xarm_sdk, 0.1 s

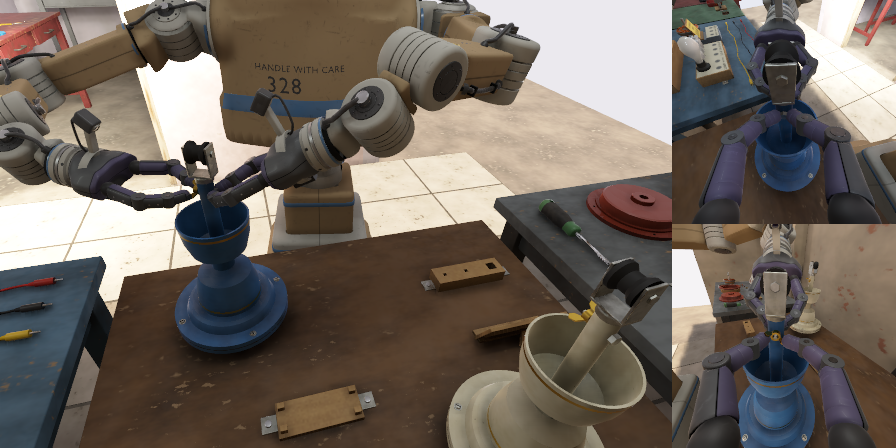R 447 -180 983, 23 96 -13, 97 -24 0, 14, tips 0 -25 146, 0 5 144. L 448 -129 986, -17 -86 -49, -98 19 -1, 5, tips 0 11 146, 0 -11 146. Base. Camera 889 9 1263, -79 3 -61, 4 100 1
right.set_servo_cartesian([447.3, -179.7, 983.2, 180.0, -82.3, 76.4])
right.set_gripper_position(91)
right.move_thumb(0.0, -24.9, 146.1)
right.move_index(0.0, 5.2, 144.0)
left.set_servo_cartesian([448.2, -129.1, 986.0, -179.4, -60.9, -101.7])
left.set_gripper_position(31)
left.move_thumb(0.0, 10.6, 145.9)
left.move_index(0.0, -10.6, 146.3)
base.move(0.0, 0.0, 0.0)

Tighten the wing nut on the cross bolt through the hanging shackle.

right.set_servo_cartesian([446.5, -182.1, 981.3, 232.8, -77.1, 22.9])
right.set_gripper_position(76)
right.move_thumb(0.0, -24.8, 145.9)
right.move_index(0.0, 4.3, 142.7)
left.set_servo_cartesian([448.2, -129.1, 986.0, -179.3, -60.9, -101.8])
left.set_gripper_position(0)
left.move_thumb(0.0, -0.3, 141.6)
left.move_index(0.0, 8.2, 137.5)
